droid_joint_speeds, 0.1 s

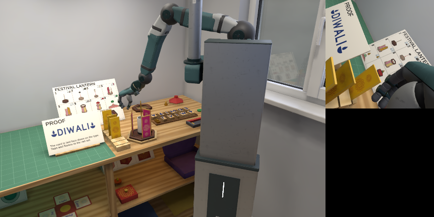R joints -83 70 91 -25 -8, 127 622 190, 10 13 -99, 1 99 14, 19, tips 15 30 125, 21 64 125, 4 64 125. Torso joints 936. Base. Camera -1112 -71 729, 87 32 -37, 34 -94 -1

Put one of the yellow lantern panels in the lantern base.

[0.02, 0.08, -0.23, 0.14, 0.68, 0.80, 0.000, 0.000, 0.000, 0.000, 0.000, 0.000, 0.000, 0.000, 0.000, 0.000, 0.000, 0.000, 0.00]
